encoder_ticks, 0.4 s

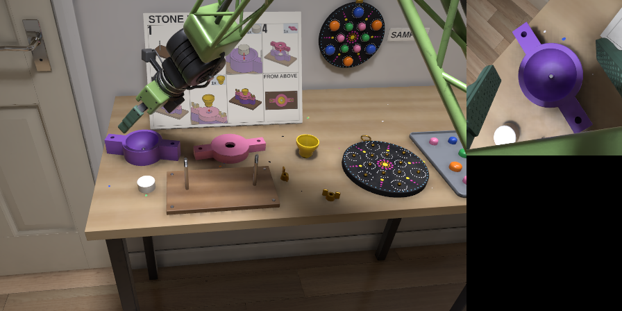R joints -7 37 104 89 12 76, 978 158 111, 59 28 -76, 43 -90 0, 104. Torso joints 569. Base. Camera 216 464 605, 63 -48 -60, -59 -81 3
1974,2470,3226,3060,2190,2918,104,569,0,0,2048

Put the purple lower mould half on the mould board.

1971,2478,3222,3071,2191,2904,104,569,0,0,2048
